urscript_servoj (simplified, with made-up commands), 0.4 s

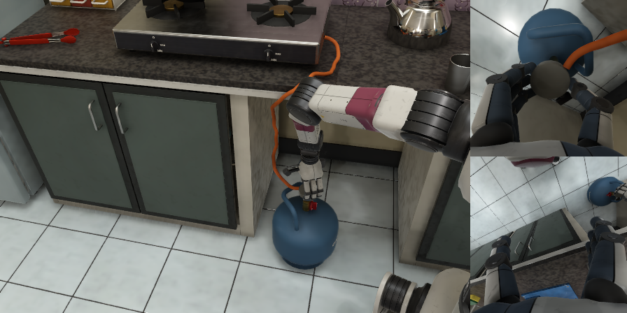R joints 170 6 82 108 -49 -75 4, 456 69 933, 0 0 -100, 0 100 0, 126, tips 0 -75 145, 23 74 147, 0 74 147, -23 74 147. L joints 78 68 77 61 -71 -31 -148, 462 610 369, 1 -2 -100, 67 74 -1, 56, tips 0 40 145, 23 -28 147, 0 -35 147, -23 -24 146. Torso joints 20. Camera -555 130 1527, 59 46 -66, 58 -81 -6
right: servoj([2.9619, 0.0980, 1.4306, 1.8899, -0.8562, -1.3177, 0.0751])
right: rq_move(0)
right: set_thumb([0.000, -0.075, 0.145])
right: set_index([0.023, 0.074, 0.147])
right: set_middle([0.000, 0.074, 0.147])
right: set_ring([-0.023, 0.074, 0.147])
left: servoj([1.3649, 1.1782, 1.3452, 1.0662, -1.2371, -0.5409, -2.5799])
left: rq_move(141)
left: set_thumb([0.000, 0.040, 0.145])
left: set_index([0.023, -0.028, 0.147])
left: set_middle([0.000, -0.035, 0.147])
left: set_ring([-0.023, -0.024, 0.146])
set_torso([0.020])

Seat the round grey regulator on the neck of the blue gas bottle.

left: servoj([1.3384, 1.0957, 1.3582, 0.9344, -1.1946, -0.5542, -2.6568])
left: rq_move(171)
left: set_thumb([0.000, 0.009, 0.137])
left: set_index([0.023, -0.012, 0.142])
left: set_middle([0.000, -0.018, 0.144])
left: set_ring([-0.023, -0.008, 0.142])
